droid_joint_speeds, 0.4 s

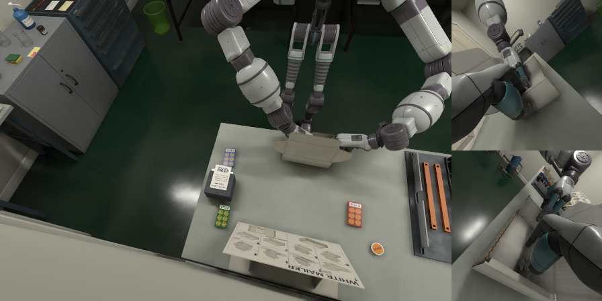R joints 128 22 -143 98 -22 6 96, 704 -5 23, 24 0 -97, 4 100 0, 20, tips 20 29 153, 22 86 154, 9 54 91. L joints 63 47 -50 93 107 -56 -74, 699 141 49, 18 -33 -93, 3 95 -33, 2, tips 22 -44 152, 24 -77 154, 9 -56 79. Torso joints 485. Base. Camera 1284 -102 1094, -43 -21 -88, -24 96 -12

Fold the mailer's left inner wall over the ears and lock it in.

[0.01, -0.01, 0.00, -0.01, 0.00, 0.00, 0.00, 0.79, 0.000, 0.000, 0.000, 0.000, 0.000, 0.000, 0.000, 0.000, 0.000, 0.26, -0.02, -0.29, 0.12, -0.55, -0.10, 0.46, 1.00, 0.000, 0.000, 0.000, 0.000, 0.000, 0.000, 0.000, 0.000, 0.000, -0.002, 0.000, 0.000, 0.000]
